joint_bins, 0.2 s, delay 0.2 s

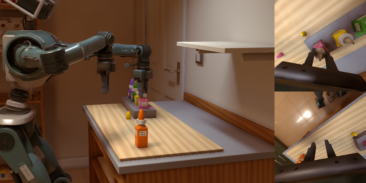R joints 90 65 -76 122 -83 101 -110, 372 -264 1050, 0 1 -100, 21 98 1, 31. L joints 89 1 -88 54 -92 91 -164, 556 -17 983, 0 -1 -100, 61 80 -1, 33. Torso joints 415. Base. Camera 358 -1782 1320, 9 98 -18, 100 -10 0

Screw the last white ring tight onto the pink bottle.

128 128 128 128 128 128 128 71 128 128 128 129 128 128 167 111 128 128 128 128
